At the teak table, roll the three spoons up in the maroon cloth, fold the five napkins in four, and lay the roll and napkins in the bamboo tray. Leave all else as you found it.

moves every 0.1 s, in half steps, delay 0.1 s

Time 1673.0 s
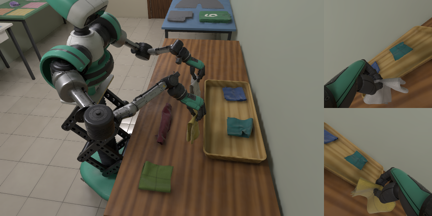C542 R534675435510599498598490482000t515541623i521555625m504556625r487551622l472554609e444629379 L545675507511599498402511515000t513464625i521451625m502451626r488453621l472451610e466663573

L499498498
R500498500e502504499 Le504504500
Re501508497 Le508510498
Re503514496 L500498500e510516497
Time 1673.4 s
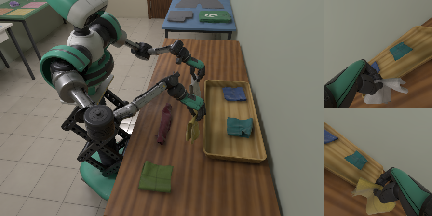C542 R534675434510599498598490482000t515541623i521555625m504556625r487551622l472554609e444629379 L545675507511599498402511515000t513464625i521451625m502451626r488453621l472451610e466663573

R500496500e504518495 Le514520497
R499496498e506522495 Le516524496
Re508524494 Le521528496
Re508526494 Le522530495
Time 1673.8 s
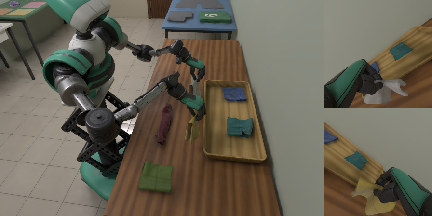C542 R533676434510599498598490482000t515541623i521555625m504556625r487551622l472554609e445632379 L545675507511599498402511515000t513464625i521451625m502451626r488453621l472451610e468667573

Re511530494 Le526534493
Re512532494 L500496500e528534492
Re512534494 L500496500e529534491
Re513534495 Le531534490
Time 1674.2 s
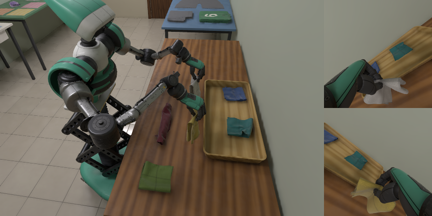C542 R533675434510599498598489482000t515541623i521555625m504556625r487551622l472554609e447638377 L545675507511599498402511515000t513464625i521451625m502451626r488453621l472451610e473674571

Re515534494 Le530534489
Re515534494 Le532534488
Re516534496 Le532534488
Re518534495 Le534532487
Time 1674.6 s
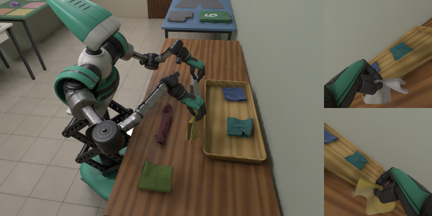C542 R533675434510599498598489482000t515541623i521555625m504556625r487551622l472554609e449645376 L545675507511599498402511515000t513464625i521451625m502451626r488453621l472451610e479681569

R500498500e517532498 L500500500e532530488
Re517530498 Le528526490
Re513524500 Le524522490
R500500500e511520499 Le520518492
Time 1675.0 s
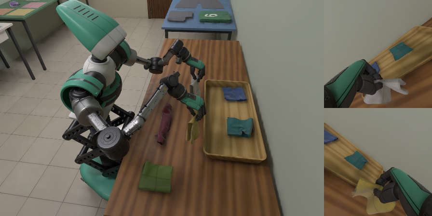C542 R534675434510599498598489482000t515541623i521555625m504556625r487551622l472554609e452652376 L545675507511599498402511515000t513464625i521451625m502451626r488453621l472451610e485687567

R500502500e509516500 L497502499
Re506512499 L500502500
hold
hold
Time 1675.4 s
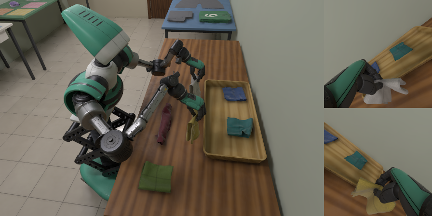C542 R534675434510599498598489482000t515541623i521555625m504556625r487551622l472554609e454655375 L545675507511599498402511515000t513464625i521451625m502451626r488453621l472451610e489690566

hold
hold
hold
hold
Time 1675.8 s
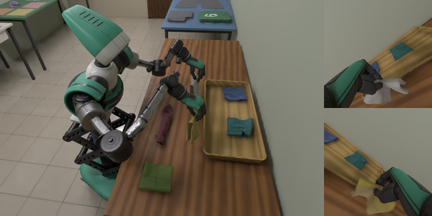C542 R534675434510599498598489482000t515541623i521555625m504556625r487551622l472554609e454655375 L545675507511599498402511515000t513464625i521451625m502451626r488453621l472451610e489690566

hold
hold
hold
hold
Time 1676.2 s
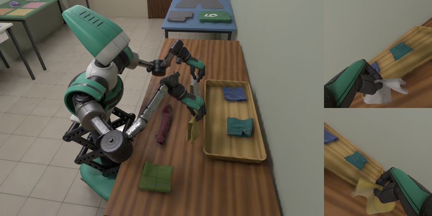C542 R534675434510599498598489482000t515541623i521555625m504556625r487551622l472554609e454655375 L545675507511599498402511515000t513464625i521451625m502451626r488453621l472451610e489690566

hold
hold
hold
R506502499t502514495i500492497 L505502497t504478492i499512495m502507497
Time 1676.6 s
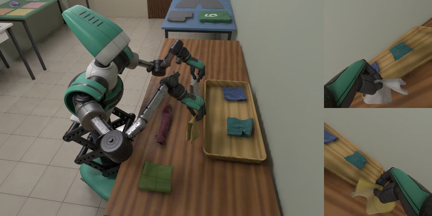C542 R534675434510599498598490482000t515541623i521555625m504556625r487551622l472554609e454655375 L545675507511599498402511515000t513464625i521451625m502451626r488453621l472451610e489690566

R517506498t501511496i500493498m500497499 L516506496t503481493i499510496m502506497
R532512497t501509497i500494498 L532512492t503482494i498509496
R545516495500498500500t501508497 L544516488t502484495i497508497m501506497
R555520494t501507497i499495498l501499500 L553520486i498508497
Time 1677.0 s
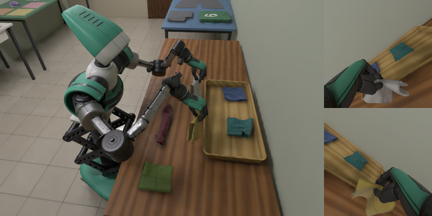C542 R537677434510599498598490482000t516541623i521555625m504556625r487551622l472554609e456656376 L548676506511599498402511515000t514463625i522451625m504451626r488453621l472451610e489690565

R561522491500498500500t500507498 L561524484t502486496m501505498
R565526491502498499500t500506498i500496499 L566526484
R567526490 L566526484t502487496i498508497
R565528491501498497500 L563528483
